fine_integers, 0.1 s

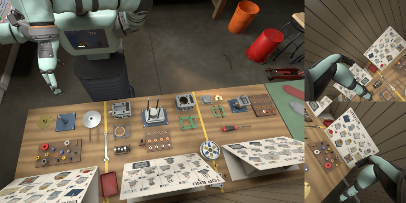R 477 -399 283, -12 -8 -99, 98 16 -13, 81, tips 13 -10 103, 18 89 104, 3 90 105. L 468 -11 559, 0 0 -100, -100 0 0, 81, tips 13 10 103, 18 -89 104, 3 -90 105. Base. Camera 777 204 965, -43 10 -89, 14 99 5
47740,-39936,28347,-20005,-23591,2217,8060,1265,-1046,10326,1780,8906,10425,343,8967,10526,46838,-1124,55884,22223,-22201,-13,8060,1270,1031,10332,1782,-8904,10426,343,-8953,10525,0,0,0

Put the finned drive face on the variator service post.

49991,-33141,22145,-19059,-24777,1483,8060,1258,-1031,10331,1784,8896,10429,337,8961,10529,46813,-1101,55889,22215,-22195,-10,8060,1270,1031,10332,1782,-8904,10426,343,-8953,10525,1,-2,2
